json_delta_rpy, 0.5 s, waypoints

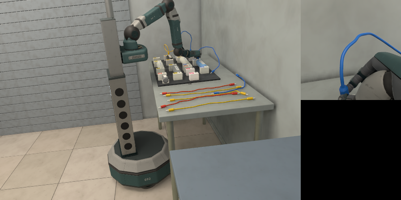R 620 169 886, 49 65 -58, 85 -51 15, 0, tips 17 37 124, 16 59 125, 7 45 63. Base. Camera -169 -1700 1371, 16 91 -39, 97 -22 -10

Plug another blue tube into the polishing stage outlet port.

{"arm": {"position": {"x": -0.7, "y": 0.1, "z": -13.3}, "rotation": {"roll": -0.2, "pitch": 0.5, "yaw": 0.0}, "thumb": {"thumb_x": 1.0, "thumb_y": 27.6, "thumb_z": -12.8}, "index": {"index_x": 5.9, "index_y": -28.9, "index_z": -14.9}, "middle": {"middle_x": -0.1, "middle_y": -1.2, "middle_z": 1.3}}, "base": {"forward": 0.2, "left": 0.0, "turn_left": 0.0}}
